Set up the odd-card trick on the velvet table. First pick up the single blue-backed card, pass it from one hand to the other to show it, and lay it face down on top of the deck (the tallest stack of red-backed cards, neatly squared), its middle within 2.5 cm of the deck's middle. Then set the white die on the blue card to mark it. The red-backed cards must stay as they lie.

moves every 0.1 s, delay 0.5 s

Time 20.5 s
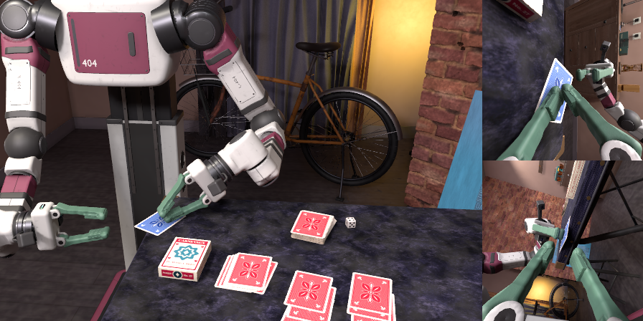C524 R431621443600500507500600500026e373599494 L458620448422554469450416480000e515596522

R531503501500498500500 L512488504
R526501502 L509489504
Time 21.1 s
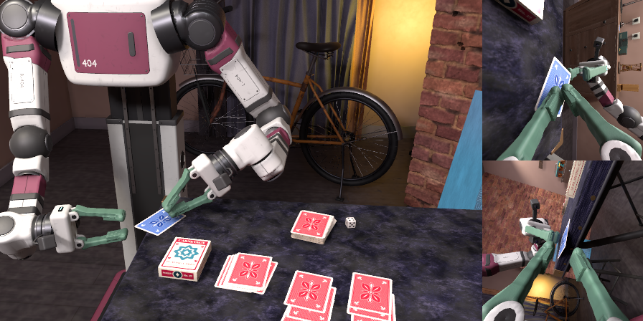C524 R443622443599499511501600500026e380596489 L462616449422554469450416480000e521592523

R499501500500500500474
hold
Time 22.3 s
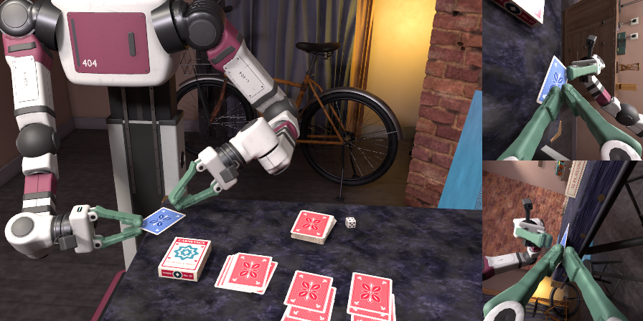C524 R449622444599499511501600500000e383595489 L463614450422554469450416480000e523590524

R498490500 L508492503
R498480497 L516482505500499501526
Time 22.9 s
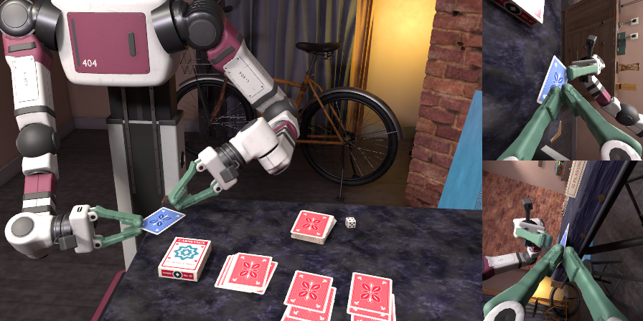C524 R448620443599499511501600500000e383596490 L465613450422554469450416480000e525588524

R503466460501507500500 L510469463487480522500
R503466461501507500500 L509470463488479521500
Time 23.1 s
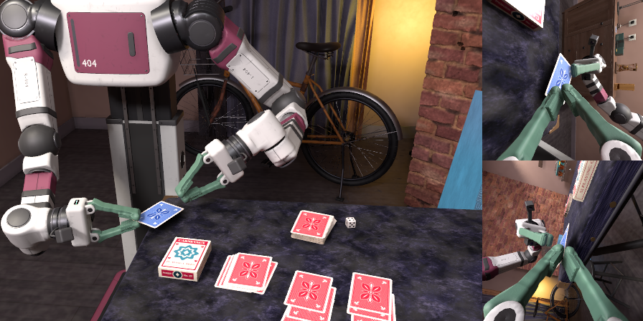C524 R448615441599500510500600500000e383596491 L469607450421551466453414481001e531582526

R503466463500507500500 L501477466491483516500
R502469465500507500500 L492487471495489510500
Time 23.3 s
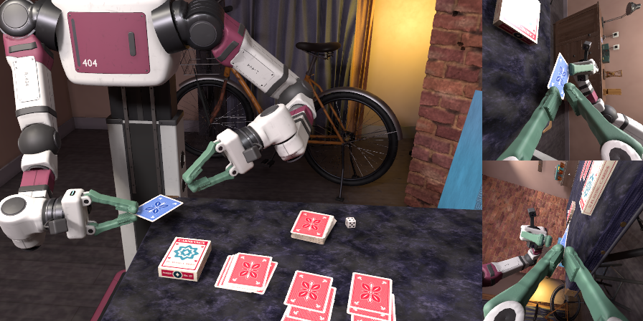C524 R448610437600501508499600500000e383596490 L472600448419541459462409483010e533579527

R502476472501505500500 L487494476
R501485481501504499500 L487498482499498501500
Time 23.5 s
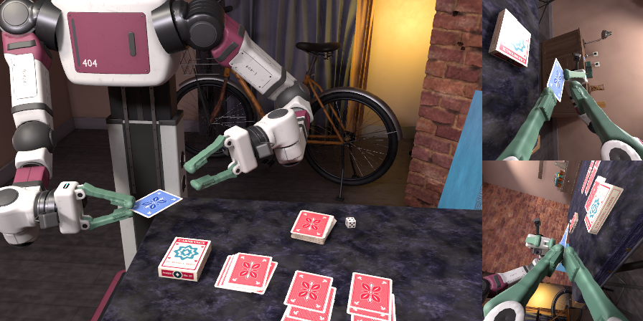C524 R449600426600501502499600502000e383591482 L475592438421519441484402490026e529584529

R501493491 L492499490
R500497498 L497499498
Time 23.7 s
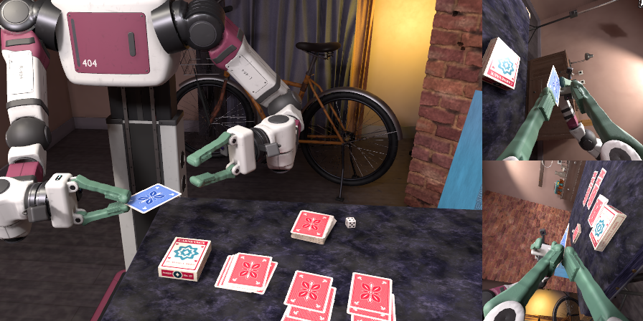C524 R450593418600502498499600502000e383586477 L476587430428505431497400495026e523589527

hold
hold
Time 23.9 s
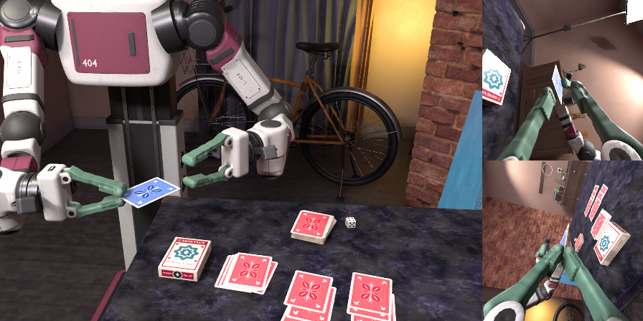C524 R450587411600502494499600503000e383582472 L473585425431501428501400497026e519593523

L494500495
L489500489
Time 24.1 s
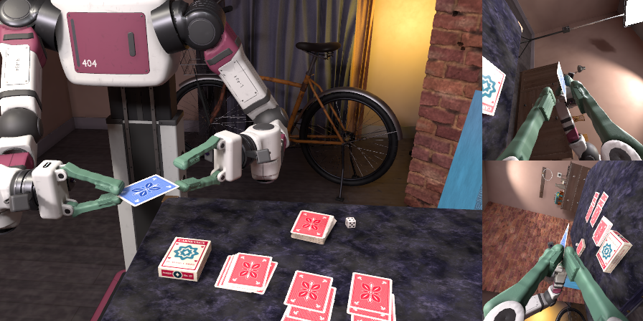C524 R450585409600501492499600503000e383580471 L471585422431501427501400498026e517595520

L487500488501500500500
L488500490501500499500
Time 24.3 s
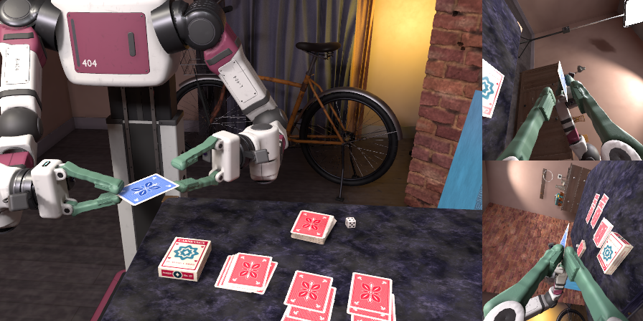C524 R450585409600501492500600503000e383580471 L471585422432501427501400498026e517595520

L493499494
hold
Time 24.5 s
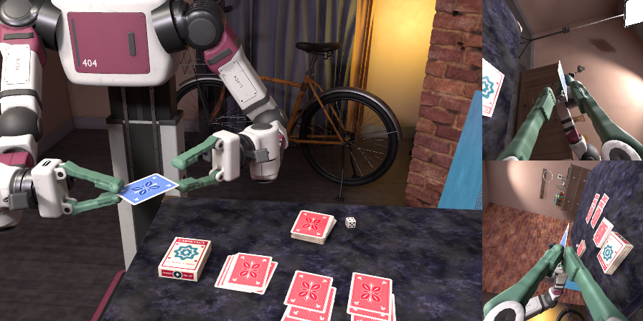C524 R451585409600501492500600503000e383580471 L470585422432501427501400498026e516596520

hold
L500500500500500500474
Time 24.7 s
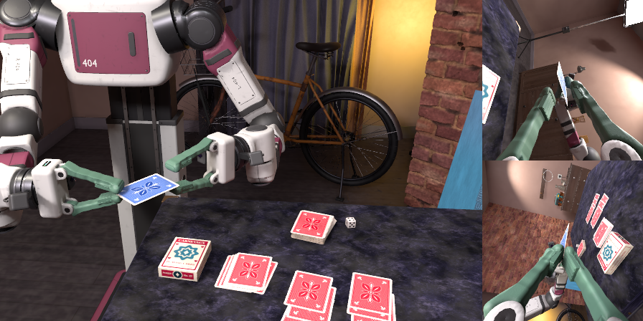C524 R450585409600501492500600503000e383580471 L467585419432501427501400497026e513597516

L500500500
hold
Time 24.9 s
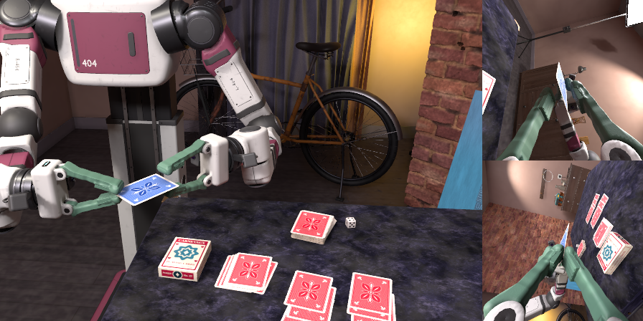C524 R450585409600501492500600503000e383580471 L465585417432502427501400497026e513598515

hold
hold
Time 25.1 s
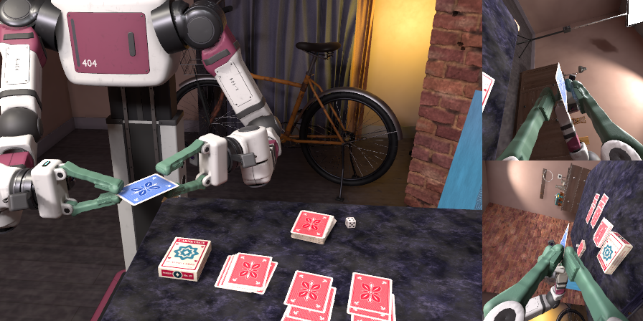C524 R450585409600501492500600503000e383580471 L465585417432502427501400497026e512598514

hold
hold
hold
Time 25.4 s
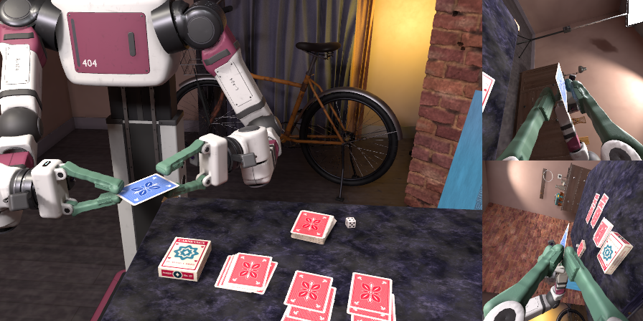C524 R450585409600501492500600503000e383580471 L465585417432502427501400497026e512598514

R500500500
hold
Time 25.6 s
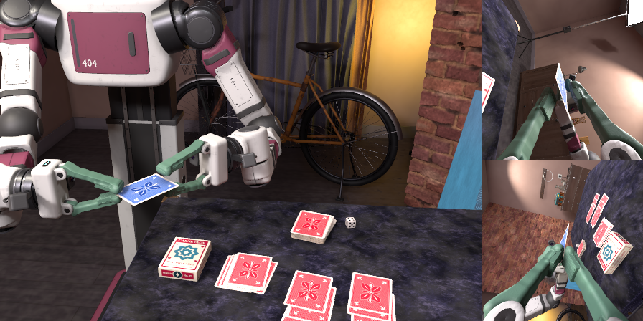C524 R450585409600501492500600503000e383580471 L465585417432502427501400497016e512598514

hold
R500500500500500500520
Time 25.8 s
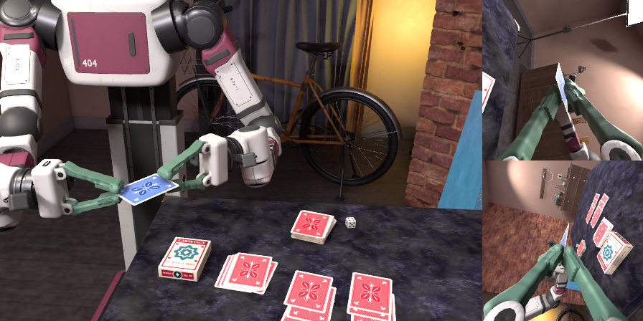C524 R450585409600501492500600503000e383580471 L465585417432502427501400497000e512598514

hold
hold
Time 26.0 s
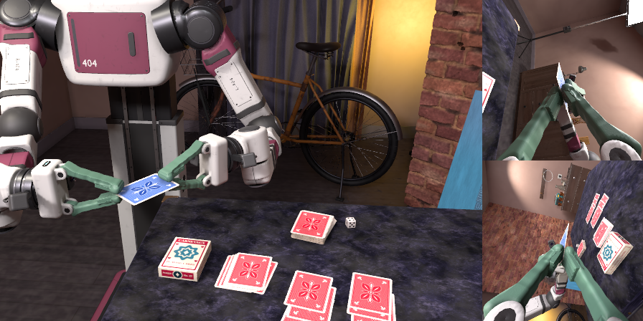C524 R450585409600501492500600503000e384580471 L465585417432502427501400497000e512598514

hold
hold
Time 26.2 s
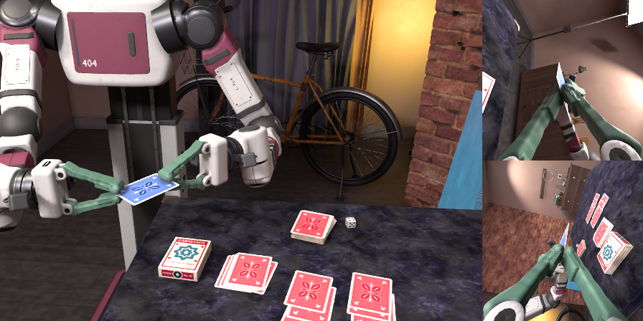C524 R450585409600501492500600503000e384580471 L465585417432502427501400497000e512598514

hold
hold
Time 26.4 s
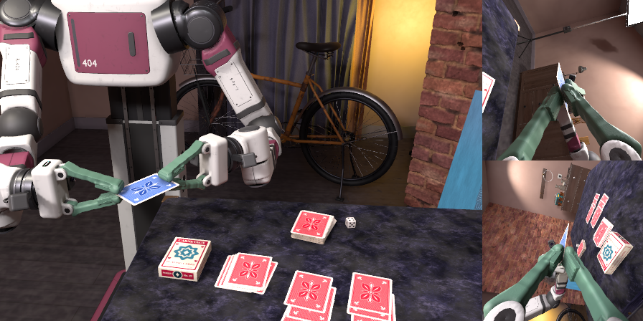C524 R450585409600501492500600503000e384580471 L465585417432502427501400497000e512598514

hold
R495500500 L504500505
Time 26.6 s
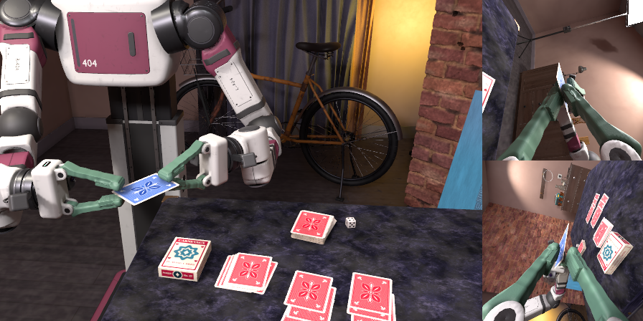C524 R450585409600501492500600503016e384580471 L465585417432502427501400497000e512598514

R487500501 L512500512
R479499502 L524503518501499499500
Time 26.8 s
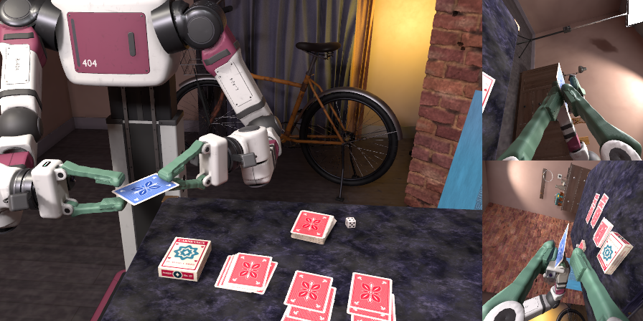C524 R450585409600501492500600503026e384580471 L465585417432502427501400497000e512598514

R473499503 L538508520504498498500
R473500503 L546512520506498498500
R478500502 L550514520506497498500
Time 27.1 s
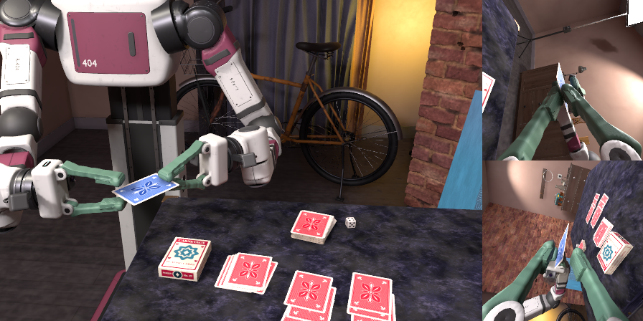C524 R450585409600501492500600503026e383580471 L466585417432502427501400497000e513597515

R487500501 L551515519506495497500
R495499500 L551515518505494496500
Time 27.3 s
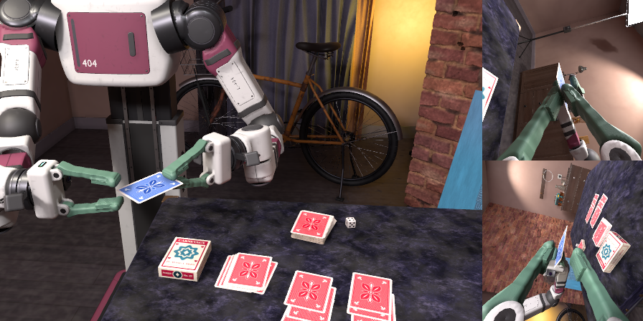C524 R448585409600501492499600503026e382581471 L468585419432502427501400497000e515596517

L552515519505494496500
R500500500 L552515519505493496500
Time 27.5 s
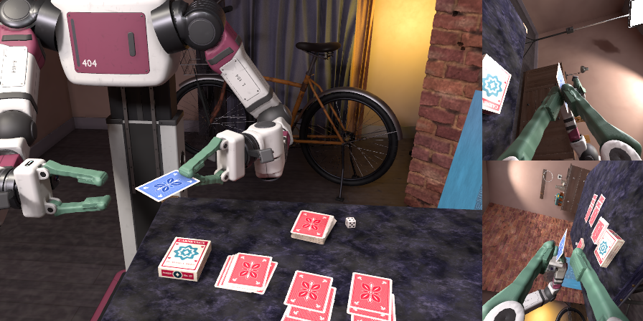C524 R440585410600501492499600503026e377584473 L478587425433507426498400492000e525588526

L552515519505492495500
L552515519505492494500
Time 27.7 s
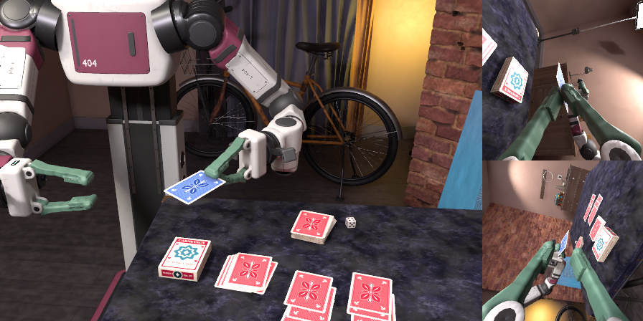C524 R436585410600501492499600503026e375584473 L490590430434512426497401487000e532580532

L549515518504492493500
L545515516504493493500
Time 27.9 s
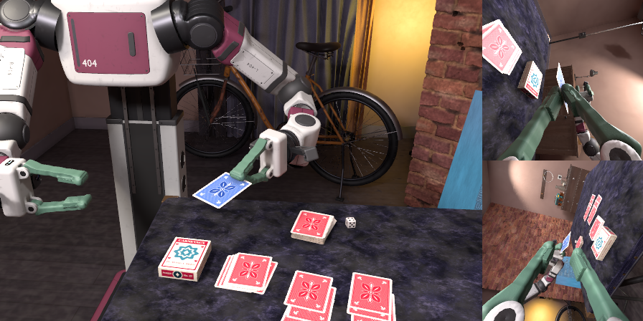C524 R436585410600501492500600503026e375584473 L498593433437516424494401484000e534576534

L533516512503494495500
L517519506
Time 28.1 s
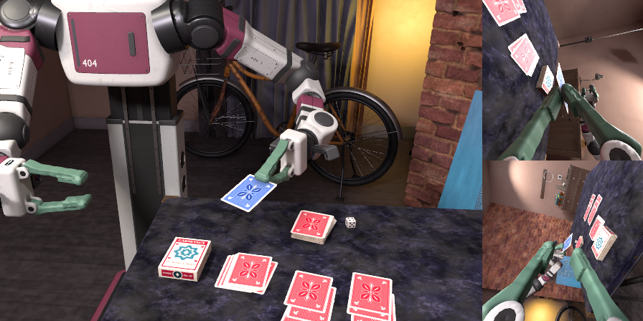C524 R436585410600501492500600503026e375584473 L512597438442522421492403478000e540564539

L505517502
L501509500
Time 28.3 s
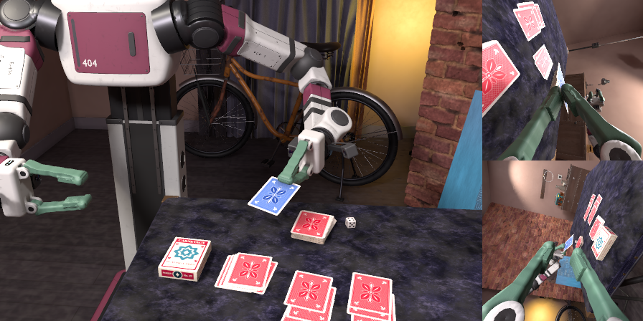C524 R435585410600501492500600503026e375584473 L523600442448528420488404474000e542558541

hold
hold
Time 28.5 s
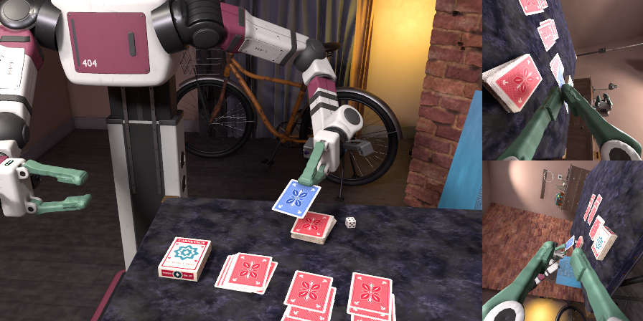C524 R435585410600501492500600503026e375584473 L531602445452532418485405472000e542556542

hold
L500506499501500499500
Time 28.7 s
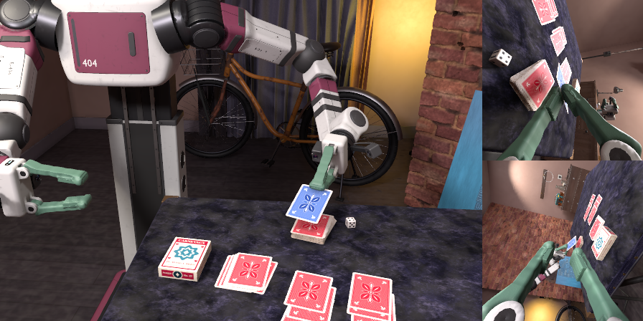C524 R436585410600501492500600503026e375584473 L535606446455533417484406470000e541559542

L500511498501501499530
L500508498
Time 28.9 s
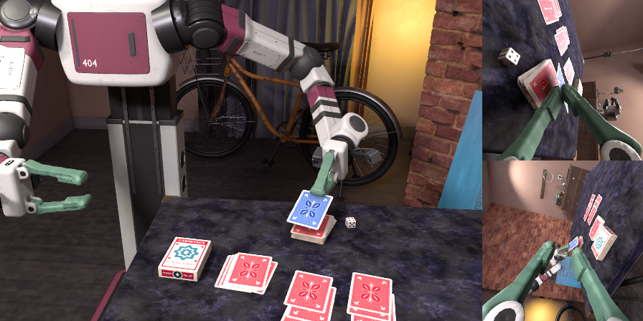C524 R436585410600501492499600503026e375584473 L535608446455533417485406470000e540562542

hold
L499500500
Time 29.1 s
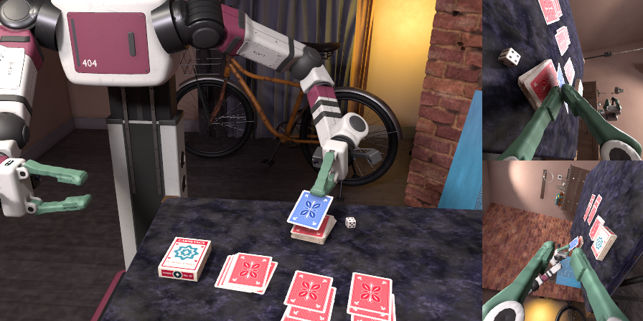C524 R435585410600501492500600503026e375584473 L535608446455534417484406470000e540562542

hold
hold
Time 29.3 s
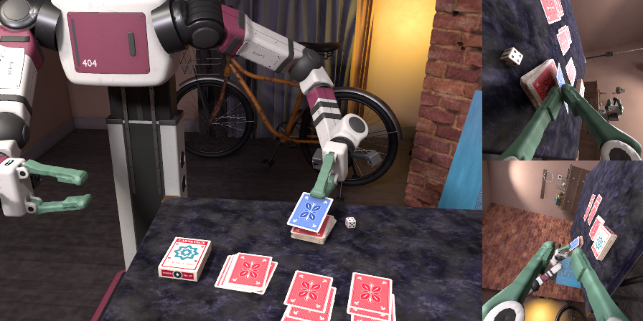C524 R435585410600501492500600503026e375584473 L535610446455535418484406470000e539563542

hold
hold
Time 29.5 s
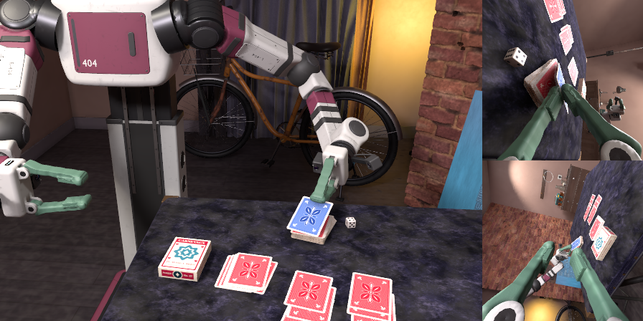C524 R436585410600501492499600503026e375584473 L535612445455535418483406470000e538566541

R500500500 L501501501
L503499505
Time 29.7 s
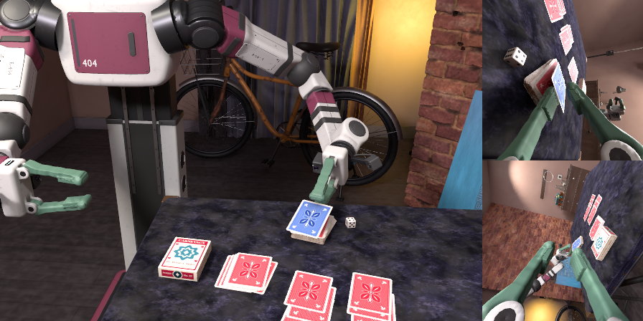C524 R436585410600501492500600503026e375584473 L535612446455535418483406470023e538566541

L506497509
L507497512
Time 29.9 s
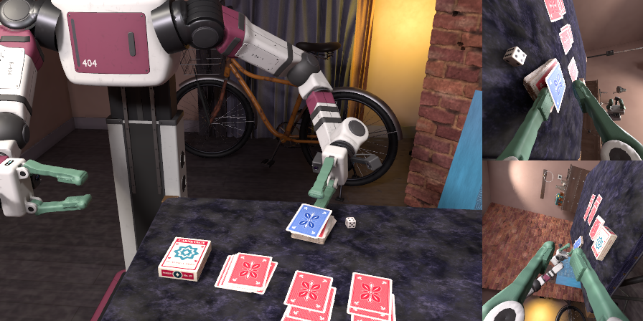C524 R436585410600501492500600503026e375584473 L535611446455535418483406470035e538566541

L507498513
L504499509
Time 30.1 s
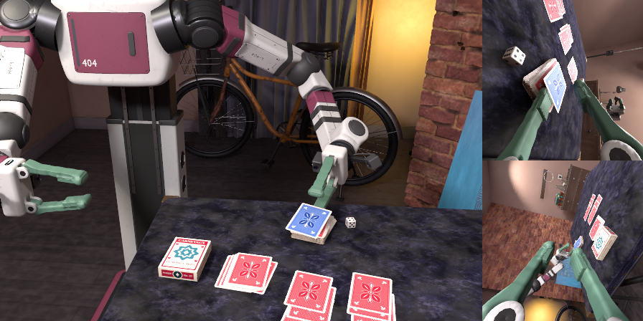C524 R435585410600501492500600503026e375584473 L535611446455535418483406470035e538566541

hold
L500500500
